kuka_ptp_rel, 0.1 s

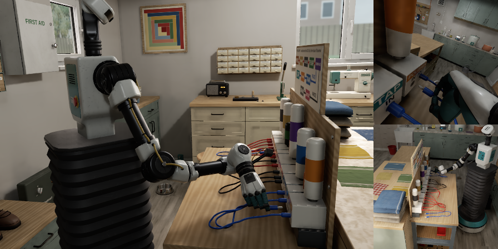R joints 5 27 80 -25 -99 128, 338 -574 73, 14 -38 -91, -63 -75 21, 0, tips 18 35 106, 20 50 108, 7 45 62, -11 43 56, -22 42 50. Torso joints 425. Base. Camera -400 -1220 593, 54 81 -22, 83 -56 -4

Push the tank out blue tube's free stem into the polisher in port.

PTP_REL {A1 0.50, A2 0.21, A3 -0.36, A4 0.71, A5 -0.35, A6 -0.81}
